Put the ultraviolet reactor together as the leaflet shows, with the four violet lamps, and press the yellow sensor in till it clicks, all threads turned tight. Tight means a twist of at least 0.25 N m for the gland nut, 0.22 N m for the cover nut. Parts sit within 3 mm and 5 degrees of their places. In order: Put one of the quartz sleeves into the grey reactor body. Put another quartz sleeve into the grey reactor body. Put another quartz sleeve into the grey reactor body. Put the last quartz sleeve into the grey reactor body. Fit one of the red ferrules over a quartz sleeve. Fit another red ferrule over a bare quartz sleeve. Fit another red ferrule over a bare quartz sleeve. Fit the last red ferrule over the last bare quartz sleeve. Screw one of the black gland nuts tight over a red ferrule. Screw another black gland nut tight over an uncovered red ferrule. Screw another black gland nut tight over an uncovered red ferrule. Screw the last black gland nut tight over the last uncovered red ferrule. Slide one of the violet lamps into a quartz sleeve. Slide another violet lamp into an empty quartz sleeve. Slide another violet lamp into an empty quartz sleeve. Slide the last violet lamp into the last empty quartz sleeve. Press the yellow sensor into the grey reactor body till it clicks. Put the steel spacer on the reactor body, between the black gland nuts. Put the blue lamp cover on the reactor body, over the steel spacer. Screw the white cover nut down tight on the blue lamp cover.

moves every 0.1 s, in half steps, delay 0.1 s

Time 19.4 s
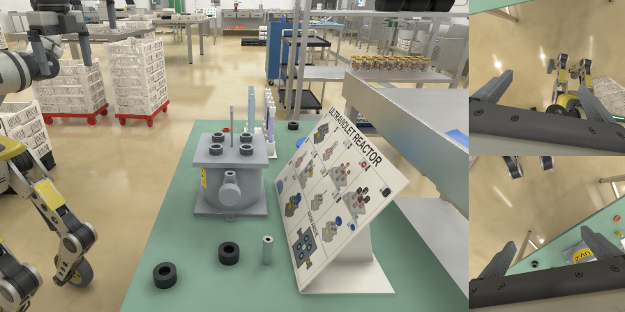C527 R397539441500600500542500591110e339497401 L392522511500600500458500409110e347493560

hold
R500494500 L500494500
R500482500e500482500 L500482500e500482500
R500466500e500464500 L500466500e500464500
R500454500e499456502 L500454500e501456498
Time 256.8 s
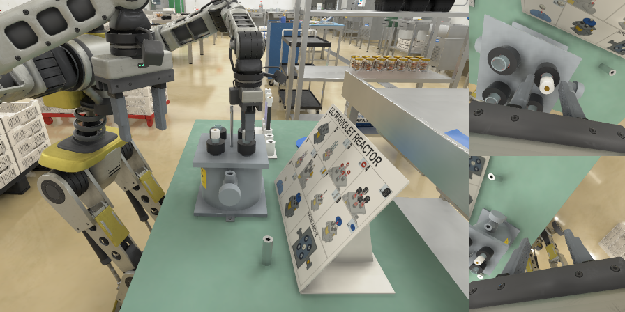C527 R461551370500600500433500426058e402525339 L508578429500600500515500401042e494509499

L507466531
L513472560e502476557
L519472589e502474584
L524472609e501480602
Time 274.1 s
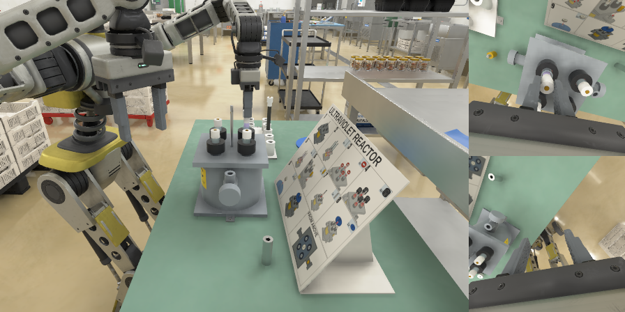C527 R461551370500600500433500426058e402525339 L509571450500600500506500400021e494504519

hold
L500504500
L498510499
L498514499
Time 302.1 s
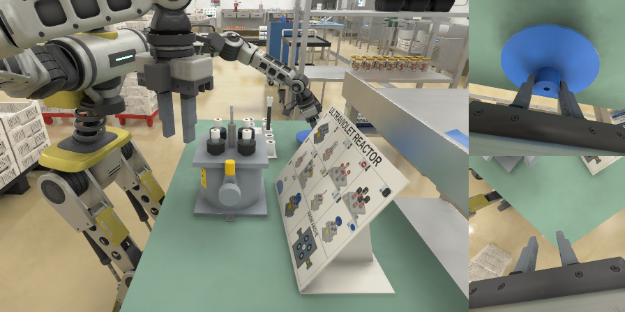C527 R477551365500600500585500448032e410513343 L581615528543590499503500600039e495536548

L447398440
L440402434
L438406434
L437408431
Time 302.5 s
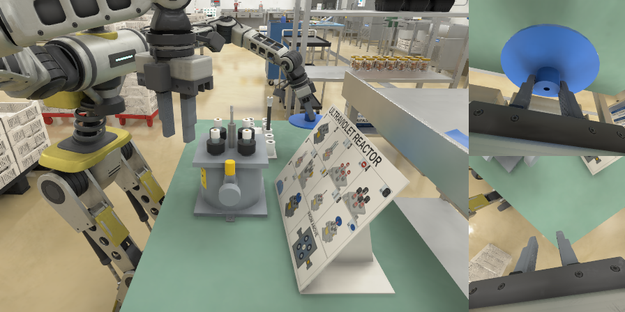C527 R477551365500600500585500448032e410512344 L569593515543590499503500600039e490523556

L436410429
L434414428
L430418425e494448479
L426424420
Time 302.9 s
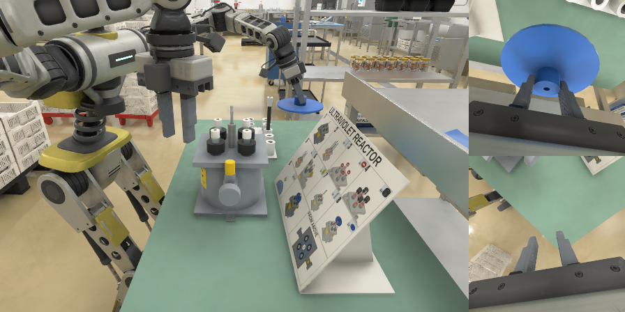C527 R477551365500600500585500448032e410512344 L555574500543590499503500600039e487513556

L423430416
L421440414
L418450411
L415462408
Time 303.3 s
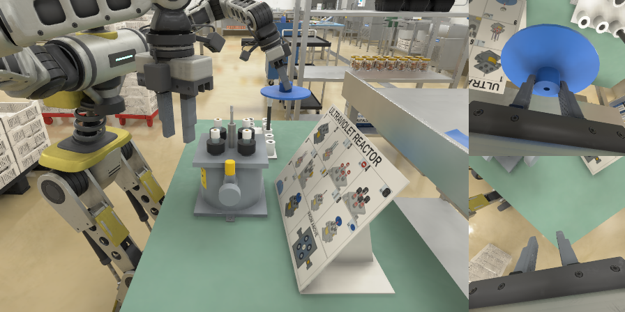C527 R477551365500600500585500448032e410512344 L539558482543590499503500600039e487503549

L413474405e501458427
L413486405e497460418
L413492405e497468413
L413498407e494474408
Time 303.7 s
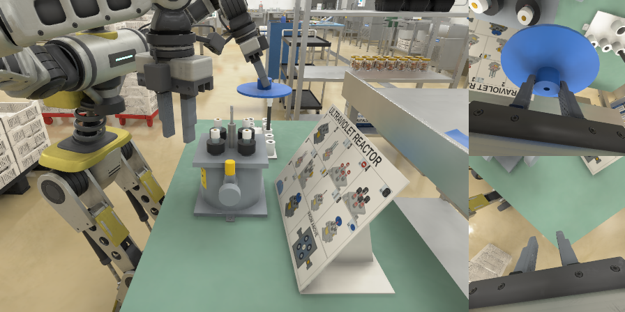C527 R477551365500600500585500448032e410512344 L520552462543590499502500600039e487494533

L418498411e489478409
L434498428e487484425
L452500450
L476500476
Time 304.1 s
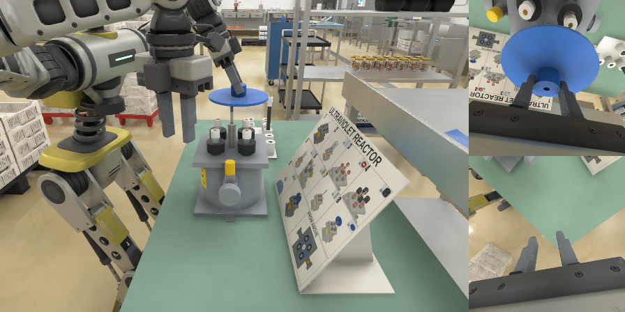C527 R477551365500600500585500448032e410512344 L504552444543590499503500600039e485489514

hold
hold
hold
L500518500
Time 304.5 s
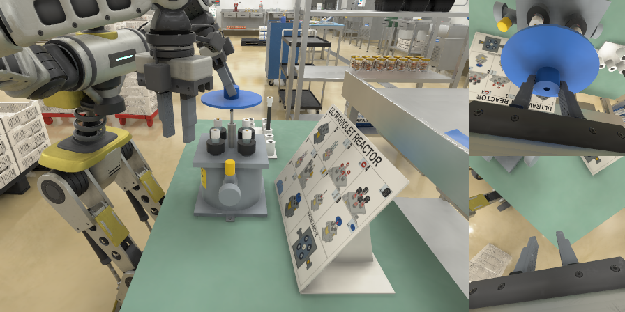C527 R477551365500600500585500448032e410512344 L499552440542591499503500600039e484488510

L500538500
L500548500
L500552500
L500552500
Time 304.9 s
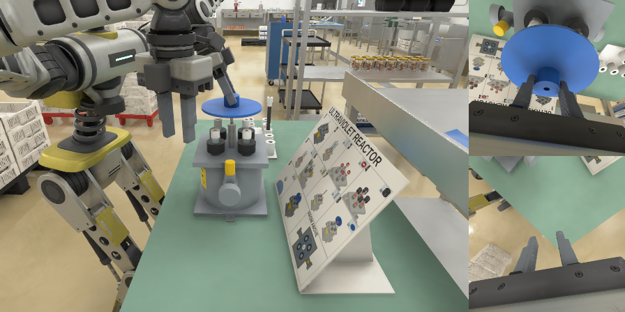C527 R477551365500600500585500448032e410512344 L499559440542591499503500600039e486491509

L500548500
L500528500
hold
hold
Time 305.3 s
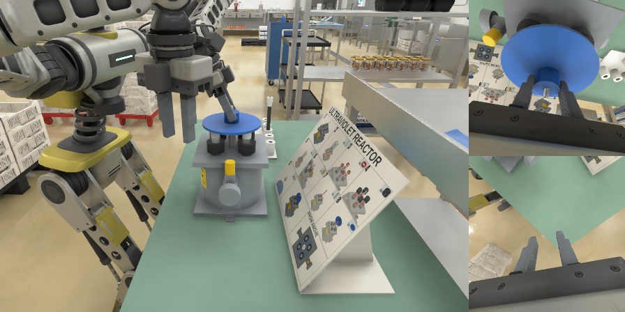C527 R477551365500600500585500448032e410512344 L499569440542591499503500600039e488495507

hold
L500502500500500500516
hold
hold
hold
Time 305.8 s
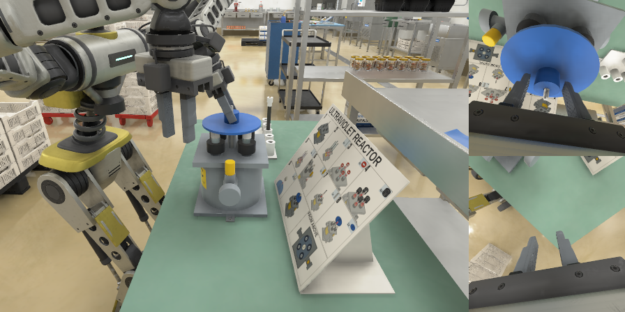C527 R477551365500600500585500448032e410512344 L499569440543590499503500600055e488495507

L500484500
L500458500
L500440508499500502500
L496438520501500504500
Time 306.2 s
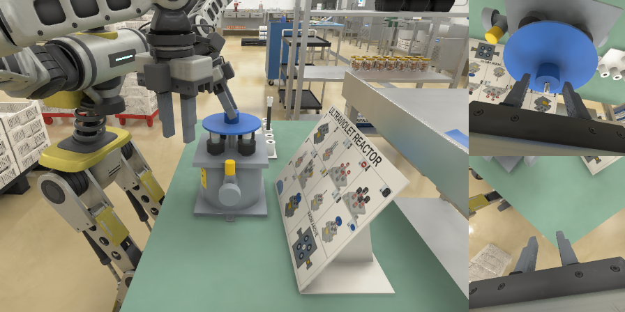C527 R477551365500600500585500448032e410512344 L499565440543590499503500600055e487493508

L496452541501500504500
L494474563500500506500
L492502583500500508500e498500585
L491530600501498511500e501512596
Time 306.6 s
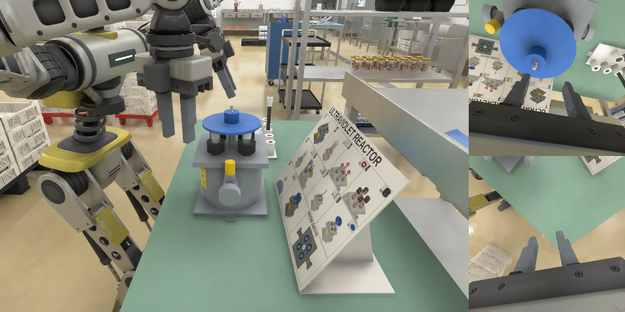C527 R477551365500600500585500448032e410512344 L498554448539592499503500600055e486490519

L489552605500498513500
L489566605500500515500
L488574605502500515500
L488576603502500515500
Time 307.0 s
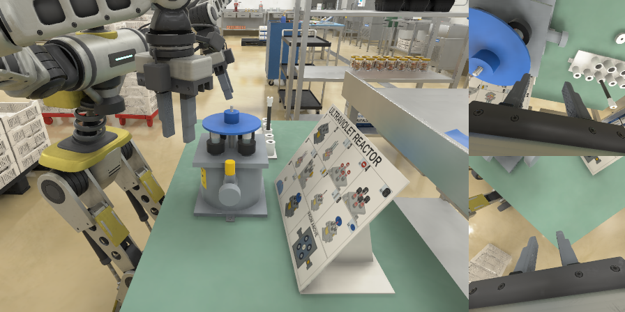C527 R477551365500600500585500448032e410512344 L496564471531595499502501600055e486496542

L489578601502500515500
L489580601501500517500e464568594
L487582598501500517500e452570590
L488582597502500515500e445592586
